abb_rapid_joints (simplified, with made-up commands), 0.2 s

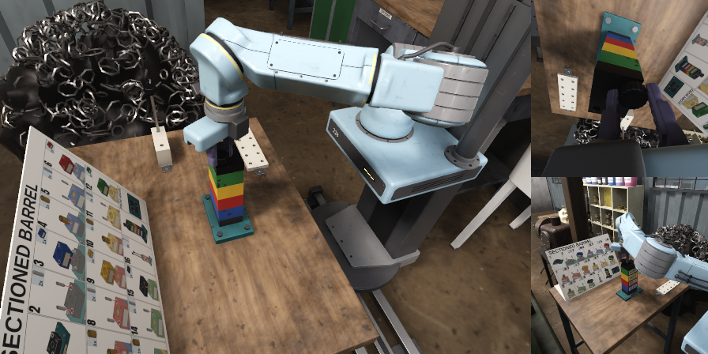R joints -59 67 -91 93 32 108 173, 576 145 227, 0 0 -100, 88 47 0, 28. Torso joints 538. Base. Camera 707 620 667, -29 -63 -72, -93 35 7
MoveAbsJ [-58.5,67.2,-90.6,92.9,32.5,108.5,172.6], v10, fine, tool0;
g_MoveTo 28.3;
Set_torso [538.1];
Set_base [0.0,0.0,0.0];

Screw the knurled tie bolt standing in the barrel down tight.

MoveAbsJ [-58.6,67.1,-90.5,92.8,32.5,108.4,172.4], v10, fine, tool0;
g_MoveTo 41.4;
Set_base [0.0,0.1,0.0];
